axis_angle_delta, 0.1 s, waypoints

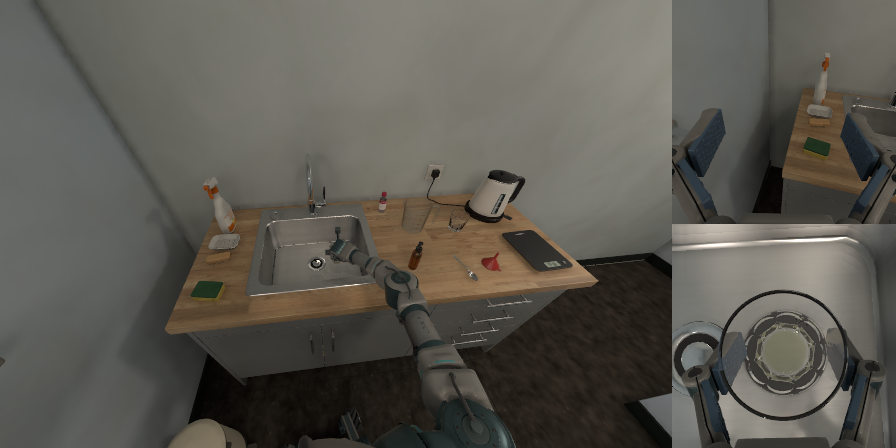R 765 -319 804, 58 -17 -80, -29 -96 0, 74. L 358 394 1339, 100 -7 -7, -7 -100 0, 96. Base. Head -23 42. Camera 91 -31 1662, 68 -29 -67, -39 -92 0

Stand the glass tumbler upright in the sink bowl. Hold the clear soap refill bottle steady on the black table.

right position: 0.0 0.0 0.1; rotation: 0.14 -0.16 0.98 0.5; gripper: 6.5
left position: 0.0 0.0 0.0; rotation: -0.72 0.65 0.26 0.1
base: 0.0 0.0 0.0
head: 1.0 -0.1
